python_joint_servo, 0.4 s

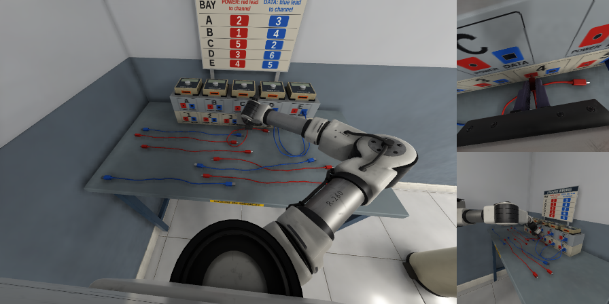R joints 57 100 -100 108 -120 54 64, 862 -38 45, 64 0 -77, 1 -100 1, 12. Torso joints 606. Base. Head 5 50. Camera 245 7 544, 64 6 -76, 9 -100 0
arm.servo_j([1.000, 1.738, -1.750, 1.882, -2.097, 0.950, 1.112])
arm.gripper.move(0.012)
torso.move(0.606)
base.move(0.000, 0.000, 0.000)
head.move(0.088, 0.871)

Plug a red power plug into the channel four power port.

arm.servo_j([0.976, 1.727, -1.755, 1.839, -2.102, 0.938, 1.100])
arm.gripper.move(0.000)
